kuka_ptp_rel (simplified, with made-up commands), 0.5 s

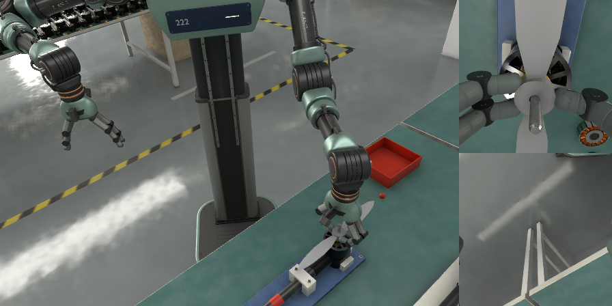R joints -19 80 136 69 -83 -45, 322 -352 294, 0 0 -100, 0 100 0, 126, tips 0 -75 146, 12 74 147, -12 74 147. L joints 28 4 63 4 -91 36, 561 271 106, 0 0 -100, -79 -62 0, 23, tips 0 22 128, 12 -18 130, -12 -18 130. Torso joints 889. Base. Camera 1121 46 868, -77 -3 -64, 4 99 -10

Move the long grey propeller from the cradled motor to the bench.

R: PTP_REL {A1 -0.10, A2 0.19, A3 0.03, A4 0.05, A5 0.18, A6 0.08}
L: PTP_REL {A1 -0.31, A2 0.16, A3 3.78, A4 0.16, A5 -3.46, A6 0.17}
L: GRIP(8.5)
L: SET_thumb({thumb_x 0.0, thumb_y -0.5, thumb_z 0.9})
L: SET_index({index_x 0.0, index_y 1.3, index_z 0.5})
L: SET_middle({middle_x 0.0, middle_y 1.6, middle_z -0.4})
